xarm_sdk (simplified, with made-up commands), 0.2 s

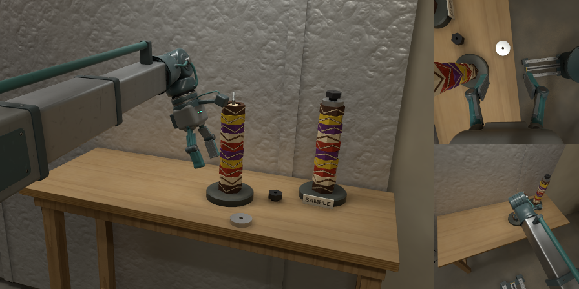R 859 -73 154, -4 -40 -92, -100 8 0, 70. Camera -42 -410 506, 90 31 -31, 34 -94 3
arm.set_servo_cartesian([859.1, -72.6, 154.0, 179.8, -23.5, -94.6])
arm.set_gripper_position(617)

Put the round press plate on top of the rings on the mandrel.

arm.set_servo_cartesian([854.4, -112.9, 121.5, 179.9, -12.5, -99.2])
